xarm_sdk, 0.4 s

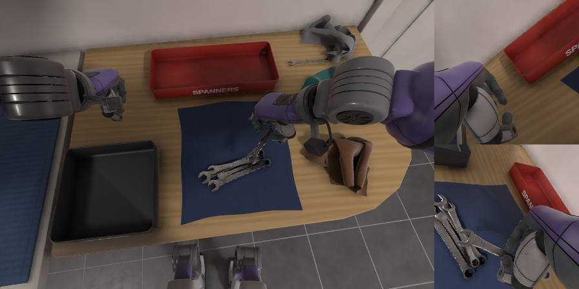R 373 -115 64, -9 -9 -99, 66 74 -13, 0, tips 17 35 107, 19 54 107, 6 45 63, -10 43 56. L 431 215 87, 0 0 -100, -100 -5 0, 6, tips 18 -32 107, 18 -62 108, 6 -44 74, -10 -40 66. Base. Head 0 66. Camera 159 0 495, 41 0 -91, 0 -100 0
right.set_servo_cartesian([372.5, -114.9, 63.8, -172.7, -0.5, 138.1])
right.set_gripper_position(1)
right.move_thumb(17.2, 34.5, 107.4)
right.move_index(18.9, 54.5, 107.3)
right.move_middle(6.5, 44.7, 63.2)
right.move_ring(-9.9, 43.4, 55.8)
left.set_servo_cartesian([431.4, 215.0, 87.5, 179.7, 0.1, -87.0])
left.set_gripper_position(51)
left.move_thumb(17.6, -32.1, 106.6)
left.move_index(17.9, -62.0, 107.5)
left.move_middle(6.5, -43.7, 74.2)
left.move_ring(-10.0, -40.5, 65.8)
base.move(0.0, 0.0, 0.0)
head.move(0.0, 66.0)

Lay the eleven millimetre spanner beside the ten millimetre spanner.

right.set_servo_cartesian([334.6, -78.4, 60.4, -169.1, -0.6, 124.2])
right.set_gripper_position(0)
right.move_thumb(18.5, 44.4, 101.4)
right.move_index(19.6, 50.2, 105.8)
right.move_middle(6.5, 44.7, 63.1)
right.move_ring(-9.9, 43.5, 55.9)
left.set_servo_cartesian([431.2, 214.8, 87.3, 179.8, 0.1, -87.0])
left.move_thumb(17.7, -32.2, 106.6)
left.move_index(17.9, -61.9, 107.4)
left.move_middle(5.7, -44.0, 73.7)
left.move_ring(-10.0, -40.8, 65.5)
base.move(-0.1, 0.0, 0.0)
head.move(0.0, 65.9)
